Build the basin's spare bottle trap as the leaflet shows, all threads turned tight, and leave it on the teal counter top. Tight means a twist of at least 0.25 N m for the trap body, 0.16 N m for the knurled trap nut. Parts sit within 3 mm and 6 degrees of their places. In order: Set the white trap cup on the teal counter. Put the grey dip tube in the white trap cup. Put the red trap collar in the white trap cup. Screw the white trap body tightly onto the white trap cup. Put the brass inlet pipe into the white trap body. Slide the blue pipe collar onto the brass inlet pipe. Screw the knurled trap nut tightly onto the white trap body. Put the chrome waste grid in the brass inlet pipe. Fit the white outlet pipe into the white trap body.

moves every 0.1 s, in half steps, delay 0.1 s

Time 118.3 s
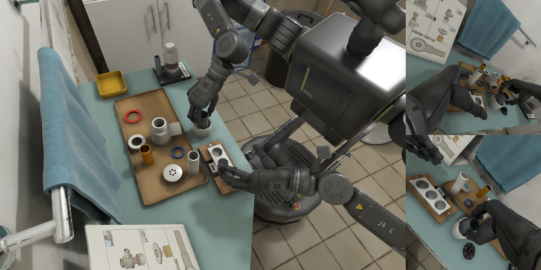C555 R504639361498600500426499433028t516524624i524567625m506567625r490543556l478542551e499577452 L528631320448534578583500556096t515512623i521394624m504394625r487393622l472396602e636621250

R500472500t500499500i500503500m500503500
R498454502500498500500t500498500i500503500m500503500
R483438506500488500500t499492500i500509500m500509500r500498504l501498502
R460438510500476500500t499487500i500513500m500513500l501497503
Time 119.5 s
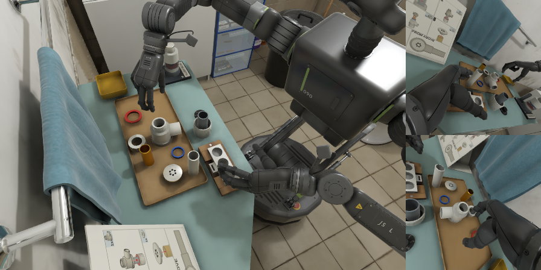C555 R463628370501600500468500405066t515506625i524587626m506587625r490541565l478539557e502586463 L528631320448535578583500556096t515512623i521394624m504394625r487393622l472396602e636621250

R406570522500454502500l501500502
R439590513500466502500l500500501
R473586508500478502500
R491562503500488502500
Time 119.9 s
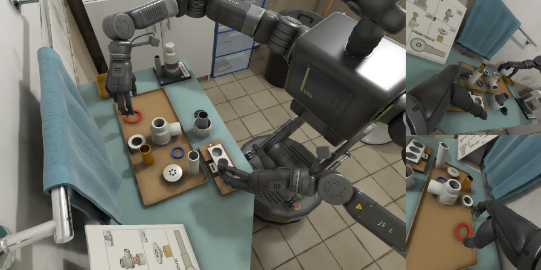C555 R444640374501600500498500400066t515506625i524587626m506587625r490541566l479539559e495592453 L528631320448535578583500556096t515512623i521394624m504394625r487393622l472396602e636621250

R500530502
R502510500
hold
hold
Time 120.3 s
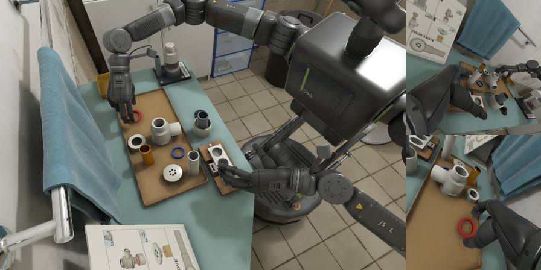C555 R442649374500600500503500400066t515506625i524587626m506587625r490541566l479539559e494596451 L528630320448534578583500556096t515512623i521394624m504394625r487393622l472396602e636621250

R500514498e497498493
R496528497
R496532497
R500520500
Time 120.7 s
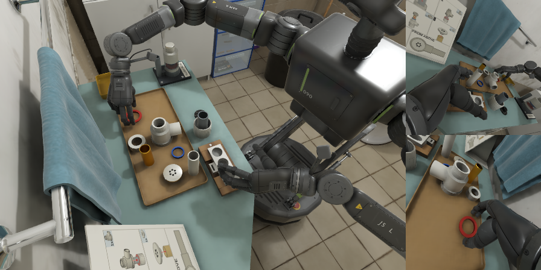C555 R441653374500600500503500400066t515506625i524587626m506587625r490541566l479539559e494596450 L528631320448534578583500556096t515512623i521394624m504394625r487393622l472396602e636621249

R504510501
hold
hold
R502500500
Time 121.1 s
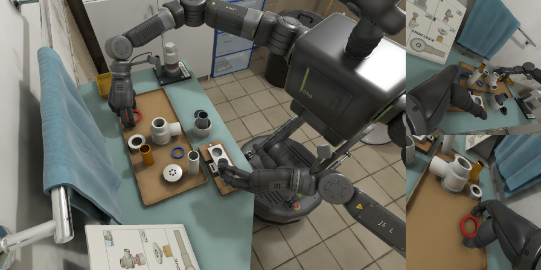C555 R441655374500600500503500400066t515506625i524587626m506587625r490541566l479539559e494597450 L528631320448534578583500556096t515512623i521394624m504394625r487393622l472396602e636621249

hold
Rt500504500i499495500m500495500
hold
Rt500504500
Rt500504500i500495500m500495500
Rt500504500m500495500
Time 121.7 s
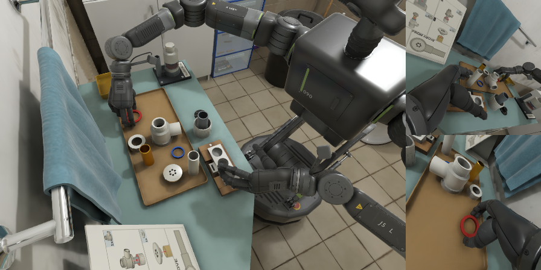C555 R441655374500600500503500400060t515508625i523583626m506584625r490541566l479539559e494598450 L528631320448534578583500556096t515512623i521394624m504394625r487393622l472396602e636621249

Rt500504500i500495500m500495500
Rt500499500i501500500m500495500
Rt500501500i500499500m500499500
Rt500506500i500498500m500499500r500500498l500500499
Rt500508500r500500497l501500497
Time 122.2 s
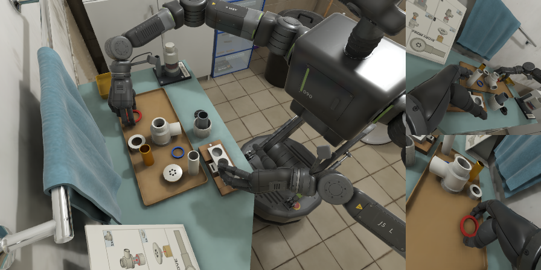C555 R441655374500600500503500400056t515509625i524580626m506579625r490541566l479539559e494597450 L528631320448534578583500556096t515512623i521394624m504394625r487393622l472396602e636621249

R502496500i500497500m500498500
R502486500i500496500r500500497l501501497
R502472500m500497499r500500497
R502456500l500501498
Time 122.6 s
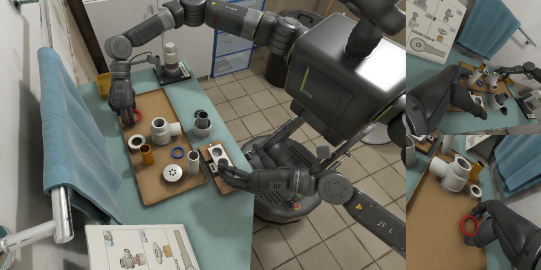C555 R441653374500600500503500400054t515511625i524580626m506579625r490541562l479540556e494597450 L528631320448534578583500556096t515512623i521394624m504394625r487393622l472396602e636621249

R508436499r500501498
R514408498e506466503
R542396490e512458514
R582404482e520460531
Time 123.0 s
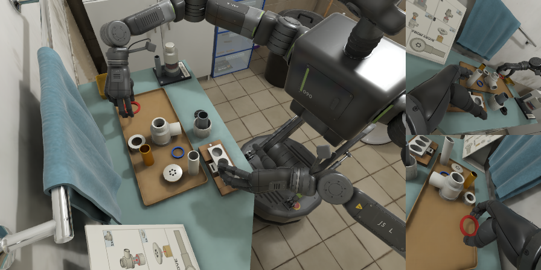C555 R443640374500600500503500400054t515511625i524580626m506579625r490541560l479540554e494594451 L528631320448534578583500556096t515512623i521394624m504394625r487393622l472396602e636621249

R621432474e524474544
R640462472e527488547
R648478470e523492538
R652484470e520492531
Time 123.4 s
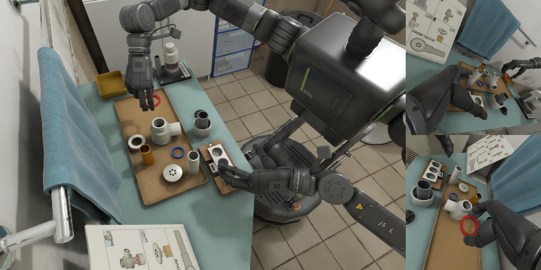C555 R465629369500600500503500400054t515511625i524580626m506579625r490541560l479540554e499588459 L528631320448534578583500556096t515512623i521394624m504394625r487393622l472396602e636621250

R650486470e515488520
R644488469
R625498474
R594510480t501506499i499497499r499500499l500500499
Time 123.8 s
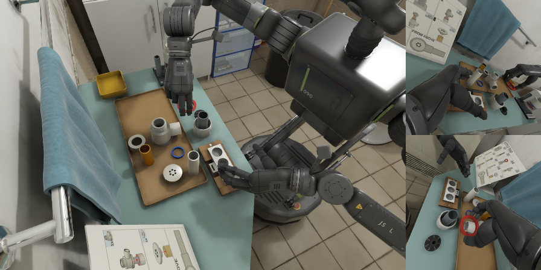C555 R493626363499600500503500400054t515511625i524580626m506579625r490541560l479540554e502586463 L528631320448534578583500556096t515512623i521394624m504394625r487393622l472396602e636621250

R556518488
R527520496
R508514499
hold
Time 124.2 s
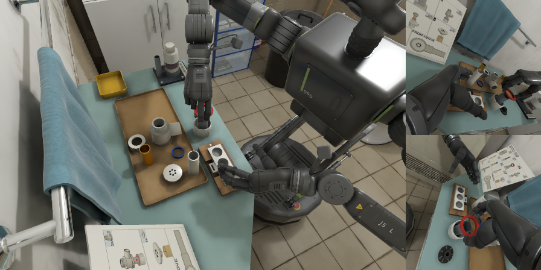C555 R503630361500600500503500400054t515511624i524580625m506579625r490541559l478540554e502585463 L528631320448534578583500556096t515512623i521394624m504394625r487393622l472396602e636621250

hold
R502498500
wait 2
R502514500
R502528500500498502500
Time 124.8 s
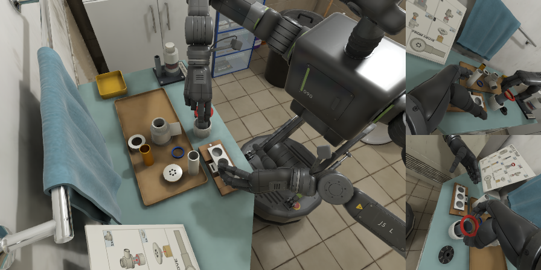C555 R503631361500600500503500400054t515511624i524580625m506579625r490541559l478540554e502585463 L528631320448534578583500556096t515512623i521394624m504394625r487393622l472396602e636621250

R502540500
R500540500500500502500
R500536500e498504498
R502532500500500502500
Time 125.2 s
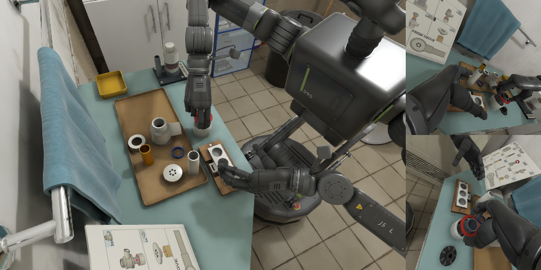C555 R503638361499600500503500400054t515511624i524580625m506579625r490541559l478540554e501588462 L528631320448534578583500556096t515512623i521394624m504394625r487393622l472396602e636621250

R502522500
R502518500
R502512500
R502512502
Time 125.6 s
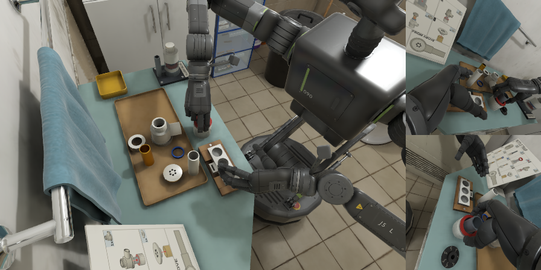C555 R503643361499600500504500400054t515511624i524580625m506579625r490541559l478540554e501588462 L528631320448534578583500556096t515512623i521394624m504394625r487393622l472396602e636621250

hold
hold
R502498500
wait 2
Rt500503500i500498500m500499500
R502496500t500501500i500500501m500499500
Rt500499500i500501500m500501500
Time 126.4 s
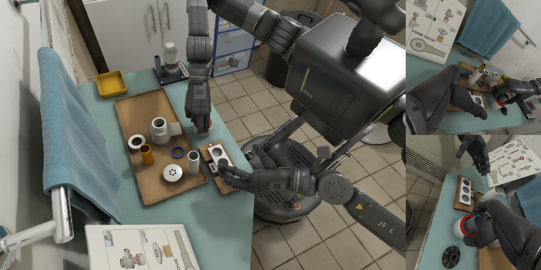C555 R503644361499600500504500400054t515511624i524580625m506579625r490541559l478540554e501589462 L528631320448534578583500556096t515512623i521394624m504394625r487393622l472396602e636621249

R502490500t500498500i500502500m500502500
R502474500t500498500i500502500m500503500
R502454500t500497500i500503500m500503500
R500438500i500505500m500505500r500500502l500500502
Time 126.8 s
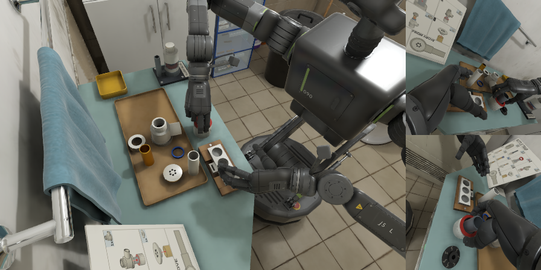C555 R503643361499600500504500400058t515509624i524582625m506581625r490541559l478540554e501589462 L528631320448534578583500556096t515512623i521394624m504394625r487393622l472396602e636621250

R496432499m500505500r500498503l500500503
R479430495r501498503l500500503
R453436489r500499503e495476479
R414456479500500498500r500500502l500500502e487478466
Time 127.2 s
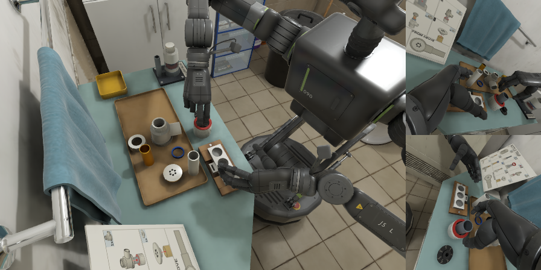C555 R501631360499600500504500400065t515506624i524587625m506586625r490540562l478540556e501586462 L528631320448534578583500556096t515512623i521394624m504394625r487393622l472396602e636621250

R387478473r500500502e480484455
R375500471r500500502
R385510473
R416520479t500501500r500501501l501499502 L502496500
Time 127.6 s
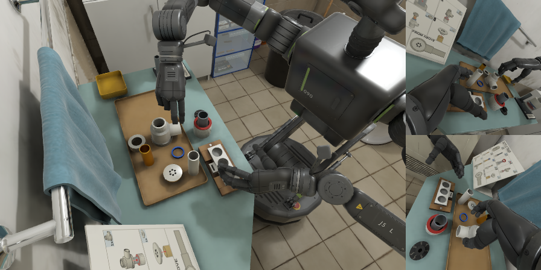C555 R482625356500600500504500400066t515506624i524587625m506587625r490539565l478540558e498583454 L528631320448534578583500556096t515512623i521394624m504394625r487393622l472396602e636621250

R451524489r500501501
R480518497l501499501
R494508499
hold
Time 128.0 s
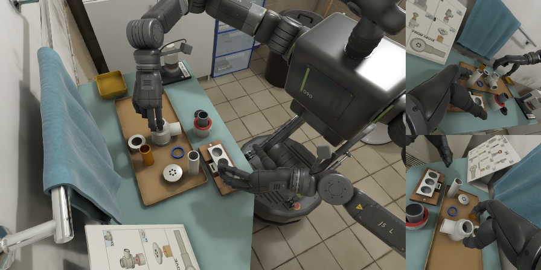C555 R470630353500600500504500400065t515507624i524587625m506587625r490540566l479539560e495585449 L528631320448534578583500556096t515512623i521394624m504394625r487393622l472396602e636621250

R502498500500500500500
hold
hold
R502512498t500506500i500495500m500495500
R501526496
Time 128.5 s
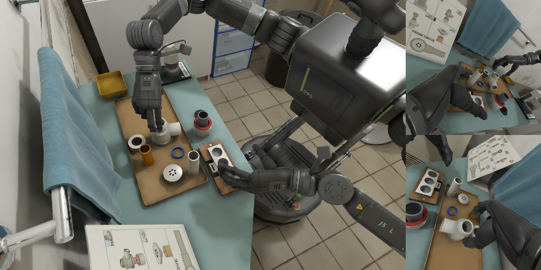C555 R470630353500600500504500400065t515507624i524587625m506587625r490540566l479539560e495585448 L528631320448534578583500556096t515512623i521394624m504394625r487393622l472396602e636621250

R500536498t500506500i500495500m500495500
R502534500t500501500i500499500m500499500
R502528500t500505500i500497500m500498500r500500498l500500499
R502522500t500501500r499500500l501500500e498504498
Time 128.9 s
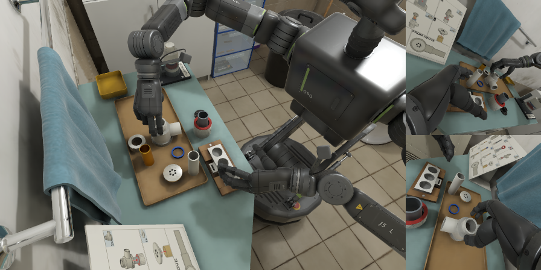C555 R470637352500600500504500400054t515513624i524582625m506582625r490540566l479539560e494588448 L528631320448534578583500556096t515512623i521394624m504394625r487393622l472396602e636621250

Rt500503500i500498500r500500499l500500499e500500500
R502502500t500505500i500497500m500497500r500501498l500500498
Rt500499500i500499500m500499500r500500501l500500501
Ri500501500l500500501
